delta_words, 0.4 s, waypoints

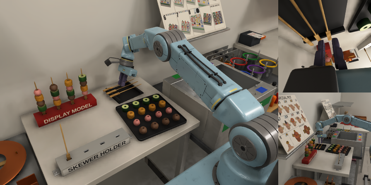R -88 599 945, -27 89 -36, 60 -14 -79, 15. Base. Camera 669, 0 57 82, 100 0 0

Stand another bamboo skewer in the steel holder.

R right 7 down 41 near 10
